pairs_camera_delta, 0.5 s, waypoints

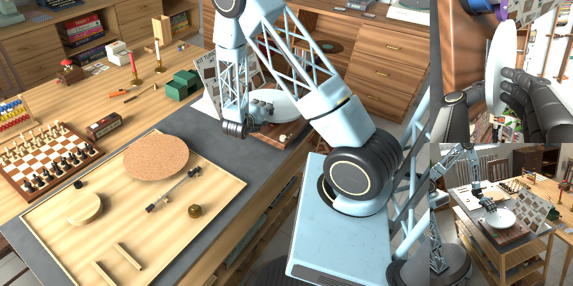R 207 -127 1286, 47 -24 85, 19 -91 -37, 13, tips 0 -29 176, 30 7 176, 0 7 175, -30 8 176. Base. Camera 1709, -1 -74 -67

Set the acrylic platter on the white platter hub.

position x=+4 y=+7 z=+14 rotation rx=-12.4 ry=-4.9 rz=+5.7 grip=+33 thumb thumb_x=+0 thumb_y=-12 thumb_z=+0 index index_x=+0 index_y=+24 index_z=+1 middle middle_x=+0 middle_y=+25 middle_z=+2 ring ring_x=+0 ring_y=+26 ring_z=+1 | base forward=+0 left=+0 turn_left=+0.0
